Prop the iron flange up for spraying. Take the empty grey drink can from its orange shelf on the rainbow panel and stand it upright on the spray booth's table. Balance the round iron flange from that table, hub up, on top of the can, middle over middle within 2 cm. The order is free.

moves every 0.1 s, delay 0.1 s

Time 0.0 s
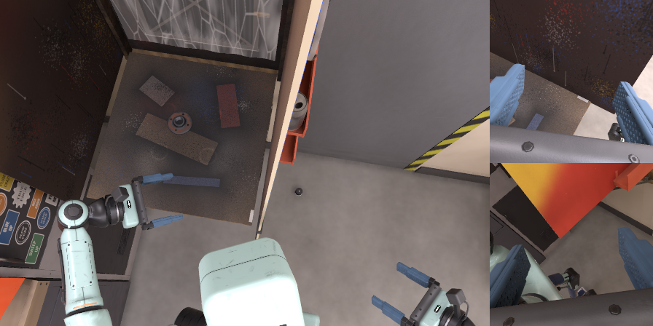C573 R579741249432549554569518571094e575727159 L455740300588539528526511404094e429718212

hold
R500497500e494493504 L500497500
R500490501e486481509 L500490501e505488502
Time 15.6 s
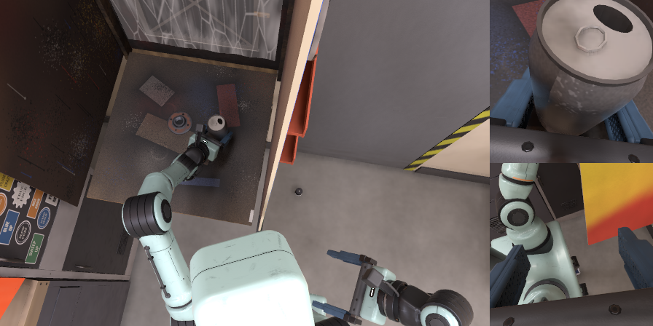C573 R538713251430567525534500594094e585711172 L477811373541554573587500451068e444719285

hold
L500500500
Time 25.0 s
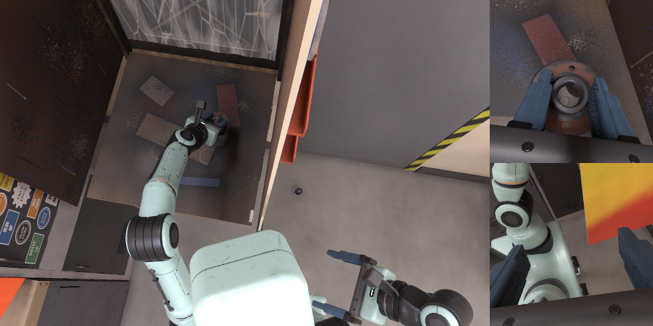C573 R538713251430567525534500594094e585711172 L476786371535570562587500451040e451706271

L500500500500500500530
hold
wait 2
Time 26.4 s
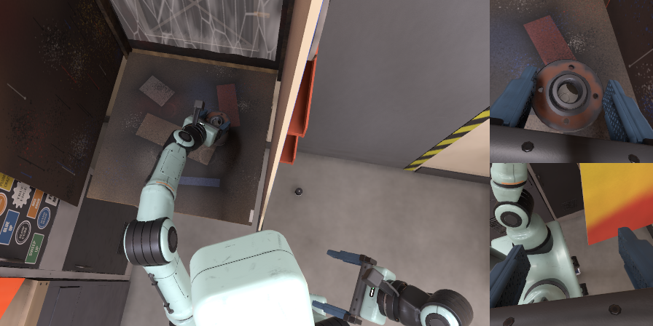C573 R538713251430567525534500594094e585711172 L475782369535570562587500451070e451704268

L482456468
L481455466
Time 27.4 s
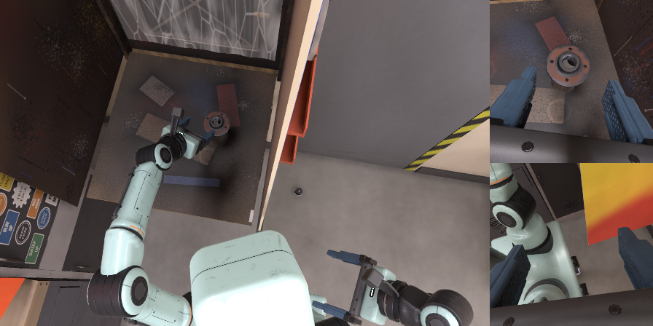C573 R538713251430567525534500594094e585711172 L466760353535570562587500451070e439698245

hold
hold
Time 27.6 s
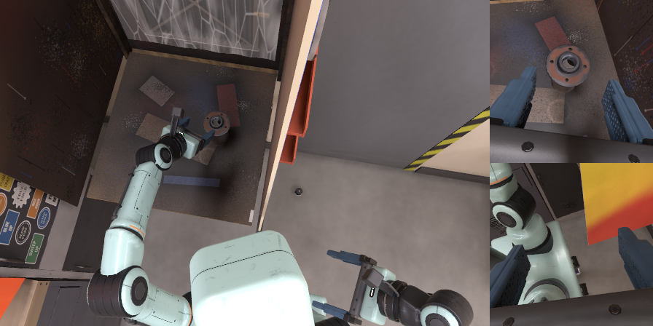C573 R538713251430567525534500594094e585711172 L466760353535570562587500451070e439698245

hold
hold
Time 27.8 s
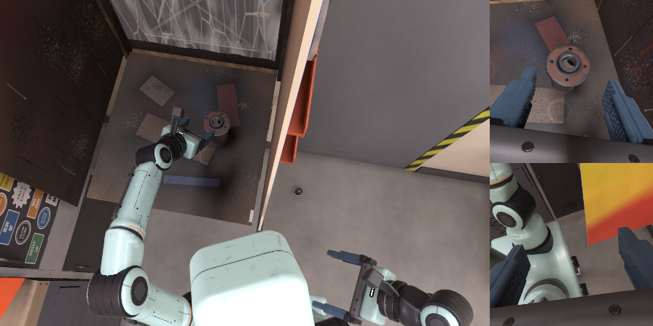C573 R538713251430567525534500594094e585711172 L466760353535570562587500451070e439698245

hold
hold
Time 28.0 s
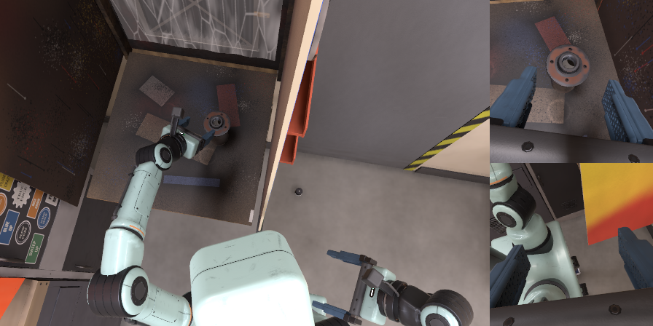C573 R538713251430567525534500594094e585711172 L466760353535570562587500451070e439698245

done
